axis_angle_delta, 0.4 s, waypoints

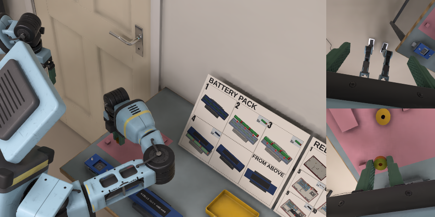R 520 -211 900, 0 0 -100, -41 -91 0, 24. L 466 60 1155, 0 0 -100, 0 -100 0, 110. Base. Camera -590 -871 2437, 63 27 -73, 42 -91 2

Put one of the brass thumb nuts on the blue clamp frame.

right position: -2.3 1.0 2.8; rotation: -0.02 0.01 1.00 17.4; gripper: 1.9
left position: 0.0 0.0 0.0
